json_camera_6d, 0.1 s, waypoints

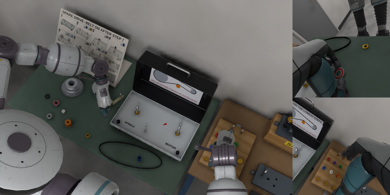R 303 220 1523, -4 49 87, 48 -75 45, 119, tips 21 -14 152, 30 130 154, 6 130 155. L -222 61 1877, -4 49 87, -34 -83 45, 16, tips 24 -33 133, 26 -83 135, 9 -55 79. Base. Camera 2537, 5 -49 -87
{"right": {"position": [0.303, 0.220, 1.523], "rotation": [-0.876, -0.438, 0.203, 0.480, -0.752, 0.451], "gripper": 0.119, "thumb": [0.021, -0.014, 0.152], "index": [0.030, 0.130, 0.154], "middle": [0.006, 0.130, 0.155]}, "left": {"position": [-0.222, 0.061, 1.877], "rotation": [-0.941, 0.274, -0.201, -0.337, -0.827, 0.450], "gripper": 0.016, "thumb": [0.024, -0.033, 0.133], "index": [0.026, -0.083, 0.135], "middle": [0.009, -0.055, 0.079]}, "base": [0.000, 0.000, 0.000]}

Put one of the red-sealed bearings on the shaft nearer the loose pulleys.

{"right": {"position": [0.303, 0.221, 1.525], "rotation": [-0.876, -0.436, 0.204, 0.479, -0.747, 0.461], "gripper": 0.119, "thumb": [0.021, -0.014, 0.152], "index": [0.030, 0.130, 0.154], "middle": [0.006, 0.130, 0.155]}, "left": {"position": [-0.170, 0.049, 1.857], "rotation": [-0.922, 0.317, -0.225, -0.386, -0.812, 0.439], "gripper": 0.000, "thumb": [0.025, -0.040, 0.131], "index": [0.027, -0.076, 0.132], "middle": [0.009, -0.055, 0.078]}, "base": [0.000, 0.000, -0.001]}
